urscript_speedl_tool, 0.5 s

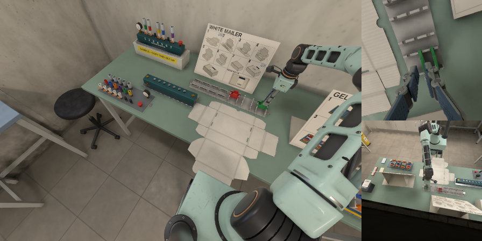R 479 619 495, -1 100 -2, 51 2 86, 15. Base. Camera 703, 0 86 51, 100 0 0

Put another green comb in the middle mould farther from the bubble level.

speedl(in_tool([0.001, 0.003, 0.012, 0.00, -0.01, -0.01]), a=5)
rq_move(227)
set_base([0.000, 0.000, 0.000])
